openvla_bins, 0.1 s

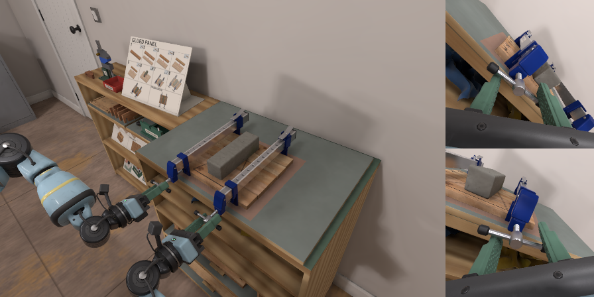R -34 185 695, 67 -49 56, 56 -17 -81, 53. L -189 116 803, 67 -49 56, 55 -18 -82, 53. Base. Camera 612, -6 -79 -61

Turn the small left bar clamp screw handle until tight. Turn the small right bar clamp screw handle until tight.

128 128 129 156 107 152 123 128 128 128 156 109 151 123 128 128 128
